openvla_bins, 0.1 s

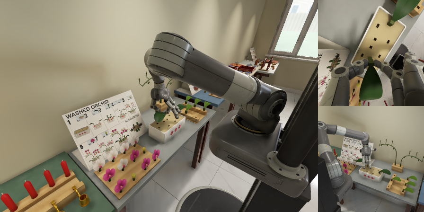R 20 39 938, 9 85 52, 97 4 -25, 11, tips 0 -18 175, 30 102 174, 0 16 177, -30 95 176. Base. Camera 642, 3 -88 -48

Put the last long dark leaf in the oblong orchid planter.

124 134 122 127 147 138 1 128 128 128 128 128 128 128 128 128 128 128 128 128 128 128
